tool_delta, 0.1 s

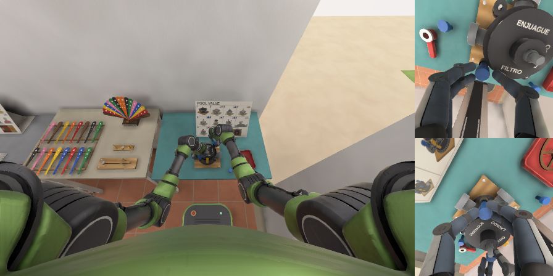R 52 897 478, 3 100 -3, 70 -4 -72, 15, tips 0 -16 144, 12 13 146, -12 19 147. L -50 898 369, -4 100 -1, 98 4 17, 28, tips 0 23 145, 12 -22 146, -12 -22 146. Base. Head 0 60. Camera 1819, 0 87 50, 100 0 0

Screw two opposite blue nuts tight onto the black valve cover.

R497500499500499505485t500526486i500484492m500475489 L499500500500500500500t500500500i500501500m500500500 E499500
